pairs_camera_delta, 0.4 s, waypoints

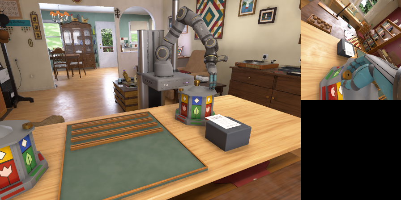R 307 -70 886, 1 95 32, -27 31 -91, 31, tips 13 17 104, 20 61 105, 6 61 106. Base. Camera 381, -2 -95 -32

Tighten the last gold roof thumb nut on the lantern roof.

position x=+2 y=-1 z=+0 rotation rx=-0.7 ry=-34.3 rz=-12.0 grip=+1 thumb thumb_x=+0 thumb_y=-1 thumb_z=+0 index index_x=+0 index_y=+0 index_z=+0 middle middle_x=-1 middle_y=-1 middle_z=-1 | base forward=+0 left=+1 turn_left=+0.0
